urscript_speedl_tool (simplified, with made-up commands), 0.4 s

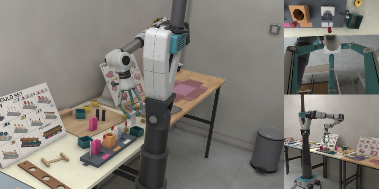R 22 724 1624, 29 96 -2, 82 -24 52, 36, tips 0 -29 199, 25 16 199, -13 8 196. Base. Camera 1705, 3 35 94, 100 -9 0

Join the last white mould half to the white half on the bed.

speedl(in_tool([0.025, -0.038, 0.155, 0.00, 0.00, 0.01]), a=5)
rq_move(224)
set_thumb([0.000, 0.000, 0.000])
set_index([0.002, -0.003, 0.000])
set_middle([0.000, 0.000, 0.000])
set_base([0.000, 0.000, 0.000])
